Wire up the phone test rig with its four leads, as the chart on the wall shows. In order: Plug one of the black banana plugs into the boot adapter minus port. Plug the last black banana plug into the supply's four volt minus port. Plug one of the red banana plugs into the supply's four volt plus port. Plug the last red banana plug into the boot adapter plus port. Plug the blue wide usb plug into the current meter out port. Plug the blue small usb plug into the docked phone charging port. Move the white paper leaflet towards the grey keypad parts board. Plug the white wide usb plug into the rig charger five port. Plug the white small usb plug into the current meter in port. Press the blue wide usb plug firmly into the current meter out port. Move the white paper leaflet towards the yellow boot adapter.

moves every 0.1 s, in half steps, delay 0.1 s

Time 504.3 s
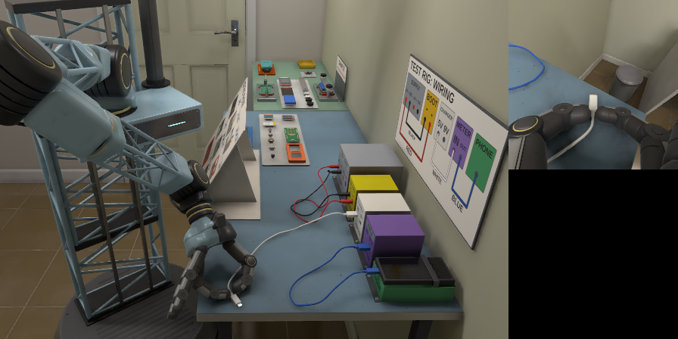C530 R488671414539558428413498451006t500484658i530624657m500513661r470624657e409548402

Ri500493506m500495497r500493506
Rt500502499i500492506m500497498r500493506
Ri500492506m500497499r500494505
Ri500493505r500494504
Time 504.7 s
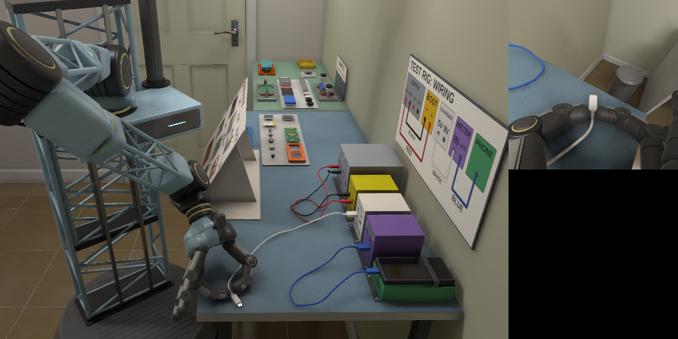C530 R488671414539558428413498451006t500484657i530616664m500513660r470618663e409548402

Ri500495504r500497502
hold
Ri500499501r500498501
hold
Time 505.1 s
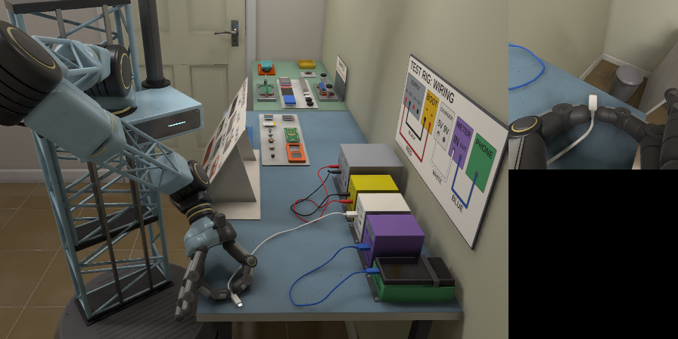C530 R488671414539558428413498451006t500484657i530610668m500513660r470612667e409548402

hold
Rt500503499m500494497r500496502
Ri500497502r500492505
Ri500495503r500492505
Ri500494503m500493496r500492505
Ri500495503r500492504
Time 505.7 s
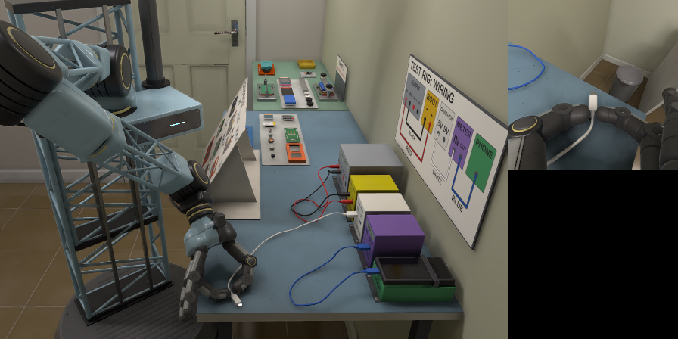C530 R488671414539558428413498451006t500484658i530607670m500513660r470604672e409548402

Rt500504498i500494503
Ri500493503r500495502
R500496500
R502486500i500495502r500497501
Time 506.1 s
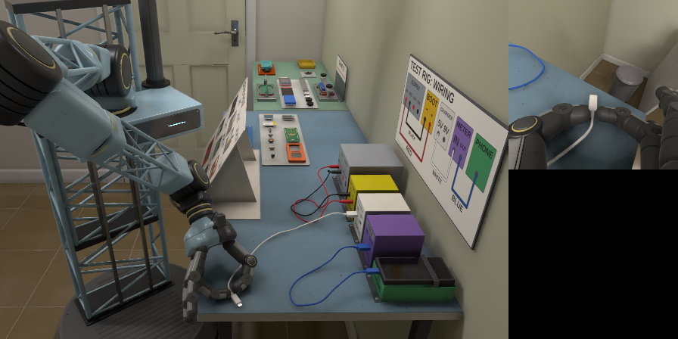C530 R488671414539558428413498451006t500484658i530599674m500513660r470597675e409548402

R502478500
R504474502
R511472505502496502500
R525464511504492502500i500498501
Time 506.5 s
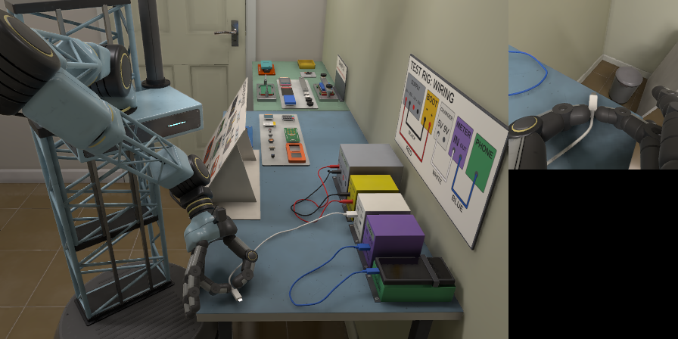C530 R489667415539558428413498451006t500484658i530596675m500513660r470595676e409545403

R542452517505484505500
R561440528505476507500m500492496
R575430533507470509500m500493497e508398547
R580424536507468509500t500505497m500492495e503396555
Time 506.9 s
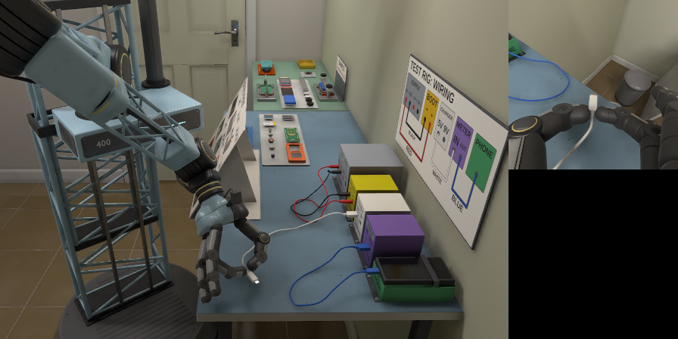C530 R498657419545561435420497441006t500484658i530595676m500513660r470595676e410531409

R581422534507468507500t500506497m500490495
R581424534507466505500t500507496m500489494
R581424534506466503500m500488493
R579424532504466502500t500508495m500487492
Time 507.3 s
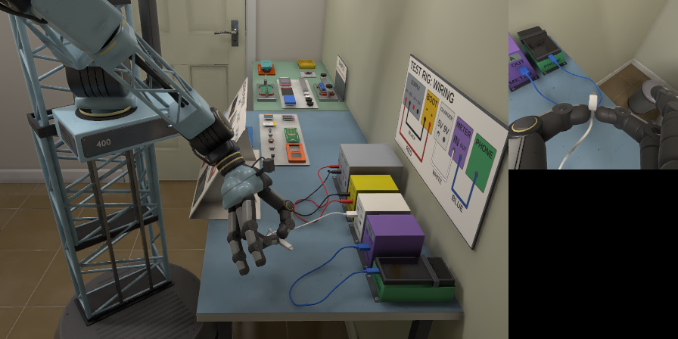C530 R513644425554566447433496426005t500484658i530595676m500513660r470595676e412511420

R579424534504466500500
R582424534502466498500t500509495m500486492
R581424534502466496500
R581424532500466496500
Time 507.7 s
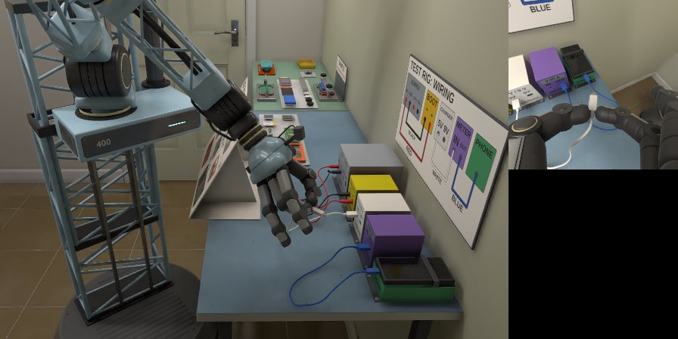C530 R532627433565567464454497411005t500484658i530594676m500513660r470595676e413496432

R581436534499464494500e500482518
R582458536499462492500e506514487
R570502535499464492500e516550452
R552550533497470490500e532576431
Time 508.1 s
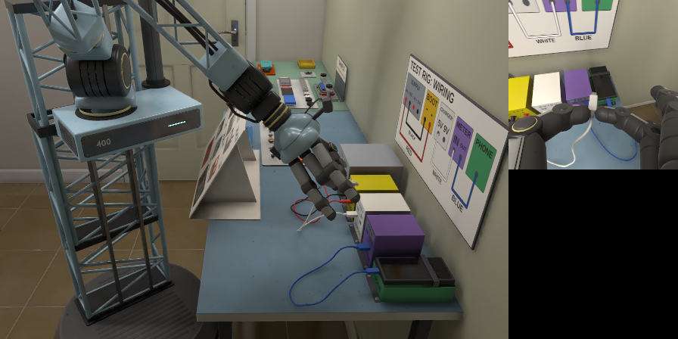C530 R548616441574565481477498403005t500484658i530594676m500513660r470595676e414491437

R529592528497476490500e544594423
R514612520499482492500e549596429
R502614514499488494500e544598435
R500608514499490494500e532606435
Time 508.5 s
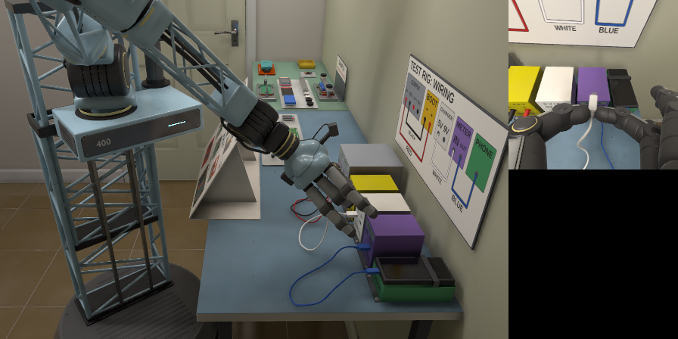C530 R554630446579561491491497400005t500484658i530594676m500513660r470595676e422506425

R501592510500492496500e521600444
R503570504500496498500
R506552503
R508544501t500507496m500490495r500499501
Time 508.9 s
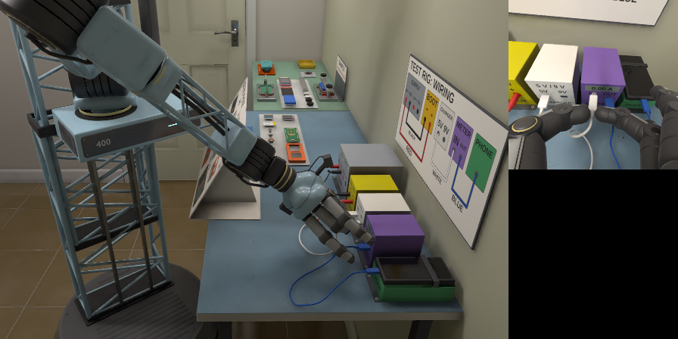C530 R555650448581558495497496400005t500484658i530594676m500513660r470595676e428525414

R506542497500500500500t500504497m500494497
R506538497
R506526499
R504514498
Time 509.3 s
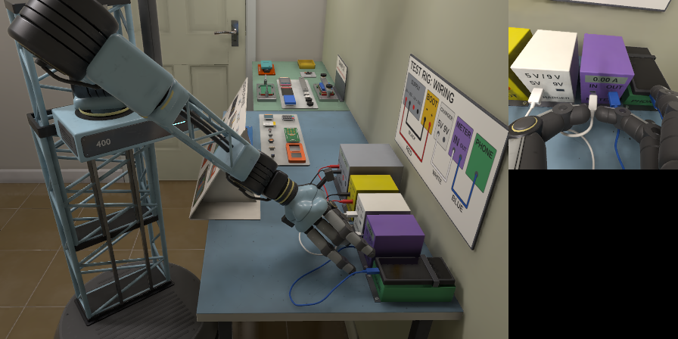C530 R556658448581558495497497400005t500484658i530594676m500513660r470594677e431534411

hold
hold
hold
R500500502500498500500
R502500500502496498500
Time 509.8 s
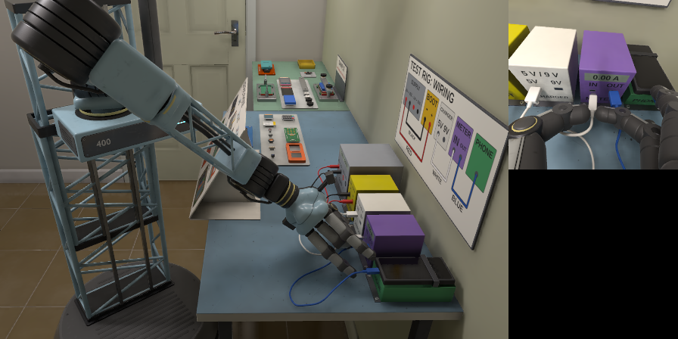C530 R557659448581558495497496400005t500484658i530594676m500513660r470594677e431536410

hold
R502500500
R502500502
hold
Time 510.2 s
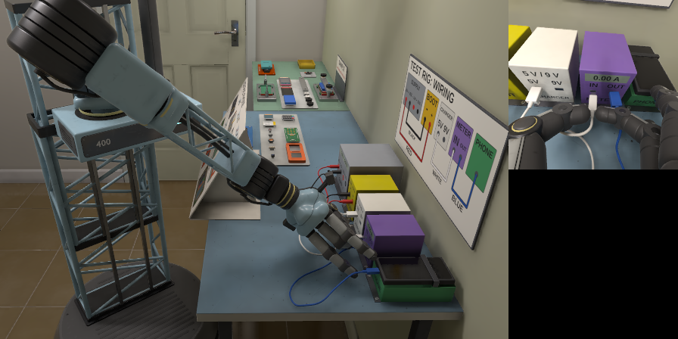C530 R557659448582558497498497400005t500484658i530594676m500513660r470594677e430537409

R502500498
hold
hold
hold
hold
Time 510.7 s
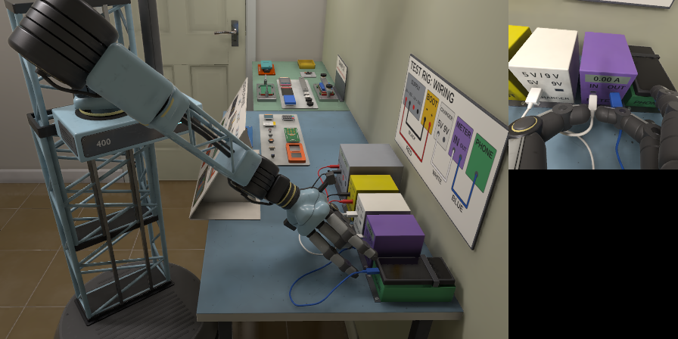C530 R557659448582558497498497400005t500484658i530594676m500513660r470594677e430537409

hold
R502500500
hold
R502502500
hold
R502502500
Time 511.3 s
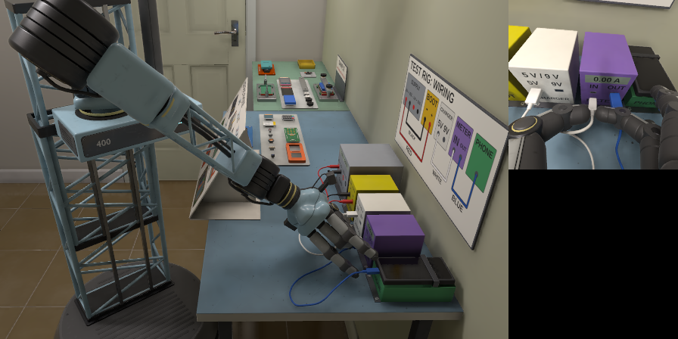C530 R557659448582558497498497400006t500484658i530594676m500513660r470594677e431537409

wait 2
R502500500
hold
R504500500
hold
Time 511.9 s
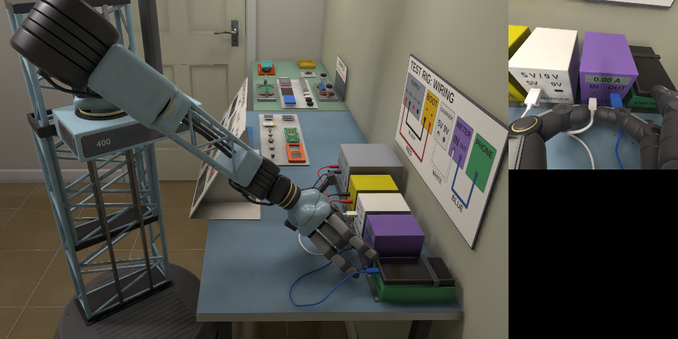C530 R558660448582558497498497400006t500484658i530594676m500513660r470594677e431537409

hold
R502500500
hold
hold
hold
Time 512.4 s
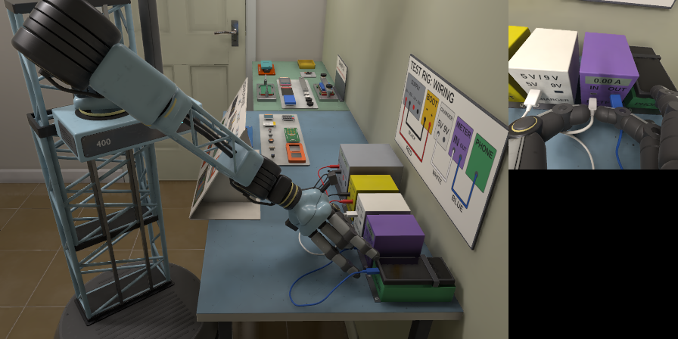C530 R558660448582558497498497400006t500484658i530594676m500513660r470594677e432537410

R498498500
R496498500498500496500
R494494499499500492500
R494492499499500488500t500505498m500492496r500501500
R496490500500500486500t500504498m500493497
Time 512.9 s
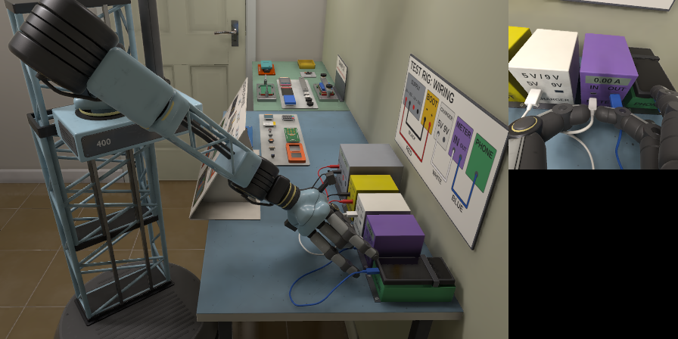C530 R558659448583556497498497400006t500484658i530594676m500513660r470594677e430539408

R498494502500498486500t500505498m500492496
R500498500501498488500
R500498500501500492500t500506497m500491495
Rt500504497m500493496r500499500
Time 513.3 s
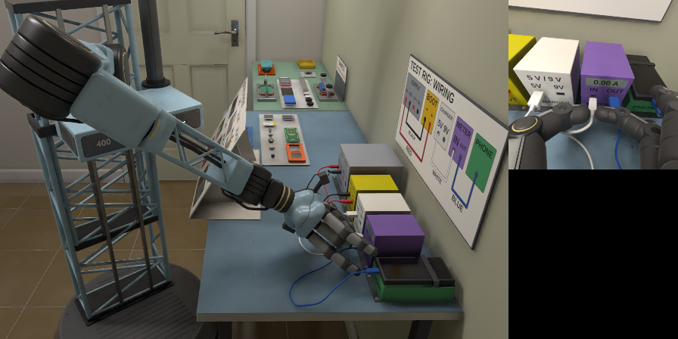C530 R557658448588548497499497400005t500484658i530594676m500512660r470595677e423548404

hold
hold
hold
hold
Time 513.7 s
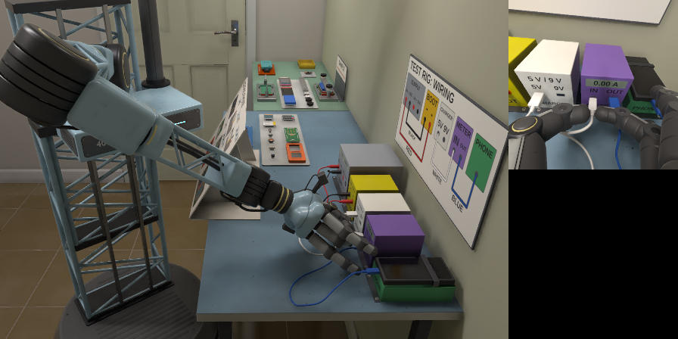C530 R557657448588547497498497400005t500484658i530594676m500512660r470594677e422549404

R502500500
R502502500
R502502500
hold
hold
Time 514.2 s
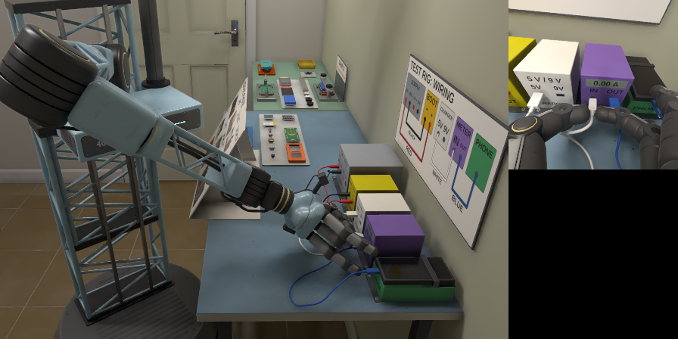C530 R558658448588547497498497400005t500484658i530594676m500512660r470594677e423550403

R502502500
hold
hold
R500502500
